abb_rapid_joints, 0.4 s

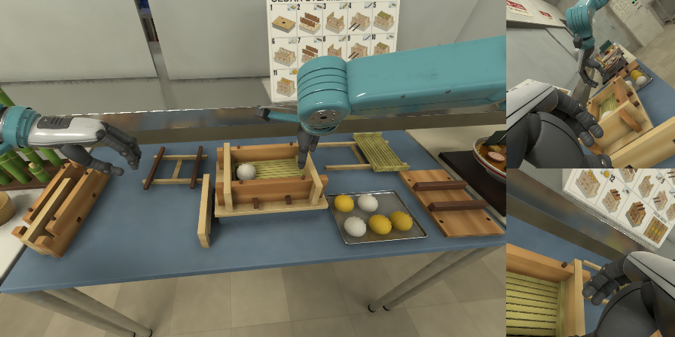R joints 121 33 -108 112 68 -89 110, 539 -164 173, 1 0 -100, 86 -51 0, 50, tips 15 14 124, 24 79 125, 7 80 125. L joints 93 67 -79 98 139 -56 -62, 502 212 206, 8 -40 -91, -17 90 -41, 20, tips 15 -29 124, 23 -64 125, 7 -64 126. Torso joints 239. Base. Head -5 45. Camera 178 -8 496, 71 -7 -70, -9 -100 0
T_ROB_R: MoveAbsJ [120.7,33.0,-107.8,111.8,67.5,-89.1,109.5], vmax, fine, tool0;
T_ROB_R: g_MoveTo 50.1;
T_ROB_R: Set_thumb [15.3,14.4,124.4];
T_ROB_R: Set_index [24.0,79.2,125.0];
T_ROB_R: Set_middle [6.7,79.7,125.3];
T_ROB_L: MoveAbsJ [93.3,66.8,-79.5,98.5,138.5,-56.4,-62.3], vmax, fine, tool0;
T_ROB_L: g_MoveTo 19.9;
T_ROB_L: Set_thumb [15.2,-29.4,124.0];
T_ROB_L: Set_index [23.4,-64.3,125.0];
T_ROB_L: Set_middle [6.5,-64.2,125.7];
Set_torso [238.8];
Set_base [0.0,0.0,0.0];
Set_head [-5.4,44.6];

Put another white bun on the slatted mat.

T_ROB_R: MoveAbsJ [123.5,55.9,-112.4,122.0,62.3,-86.3,100.8], vmax, fine, tool0;
T_ROB_R: g_MoveTo 50.3;
T_ROB_R: Set_thumb [15.4,14.0,124.4];
T_ROB_R: Set_index [23.9,78.9,124.9];
T_ROB_R: Set_middle [6.6,79.3,125.2];
T_ROB_L: MoveAbsJ [93.3,66.7,-79.5,98.4,138.5,-56.4,-62.4], vmax, fine, tool0;
T_ROB_L: g_MoveTo 19.5;
T_ROB_L: Set_index [23.4,-64.2,125.0];
T_ROB_L: Set_middle [6.5,-64.3,125.7];
Set_torso [239.7];
Set_base [0.0,0.1,0.0];
Set_head [-5.5,44.6];
